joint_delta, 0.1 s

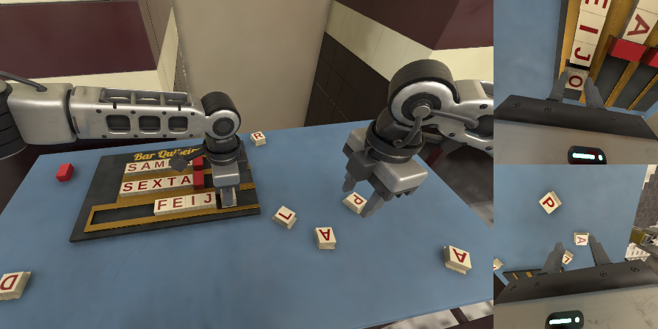R joints 71 54 -70 122 -98 99 139, 369 -203 123, 0 0 -100, -96 -28 0, 48. L joints 86 20 -102 91 86 -76 -9, 441 44 43, 0 -1 -100, 99 17 0, 33. Torso joints 413. Base. Head 0 46. Camera 121 0 467, 70 0 -72, 0 -100 0

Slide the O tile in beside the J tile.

L499499499499499501500489 B500500500
